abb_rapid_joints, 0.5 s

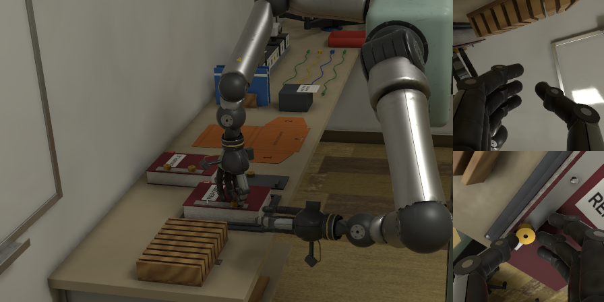R joints 100 4 -133 93 -47 8 -136, 491 -29 76, 0 0 -100, 70 -71 0, 21, tips 0 -21 144, 23 33 149, 0 17 146, -23 18 146. L joints -23 52 -65 122 66 8 -92, 355 199 138, 98 -18 -7, 19 91 37, 15, tips 0 18 144, 23 -15 146, 0 -15 146, -23 -15 146. Torso joints 796. Base. Camera -32 1721 956, 27 -88 -38, -96 -27 -6
T_ROB_R: MoveAbsJ [99.9,3.6,-132.8,92.7,-47.4,8.1,-136.0], vmax, fine, tool0;
T_ROB_R: g_MoveTo 20.9;
T_ROB_R: Set_thumb [0.0,-21.2,144.3];
T_ROB_R: Set_index [23.0,32.7,148.5];
T_ROB_R: Set_middle [0.0,17.4,146.1];
T_ROB_R: Set_ring [-23.0,17.5,145.7];
T_ROB_L: MoveAbsJ [-22.6,51.9,-65.1,122.3,65.6,8.1,-91.9], vmax, fine, tool0;
T_ROB_L: g_MoveTo 15.0;
T_ROB_L: Set_thumb [0.0,17.5,144.4];
T_ROB_L: Set_index [23.0,-15.0,146.0];
T_ROB_L: Set_middle [0.0,-15.2,146.3];
T_ROB_L: Set_ring [-23.0,-15.3,146.3];
Set_torso [795.8];
Set_base [0.0,0.0,0.0];

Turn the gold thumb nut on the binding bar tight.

T_ROB_R: MoveAbsJ [89.5,10.4,-116.8,89.7,-62.4,-0.4,-78.2], vmax, fine, tool0;
T_ROB_R: g_MoveTo 0.8;
T_ROB_R: Set_thumb [0.0,7.1,131.0];
T_ROB_R: Set_index [23.0,3.9,140.5];
T_ROB_R: Set_middle [0.0,-0.4,139.2];
T_ROB_R: Set_ring [-23.0,3.1,140.8];
T_ROB_L: MoveAbsJ [-22.5,51.7,-65.1,122.2,65.5,8.0,-92.0], vmax, fine, tool0;
T_ROB_L: g_MoveTo 14.9;
T_ROB_L: Set_thumb [0.0,17.6,144.2];
T_ROB_L: Set_index [23.0,-15.8,146.1];
T_ROB_L: Set_middle [0.0,-15.1,146.2];
T_ROB_L: Set_ring [-23.0,-15.5,145.9];
Set_base [0.1,0.6,0.1];
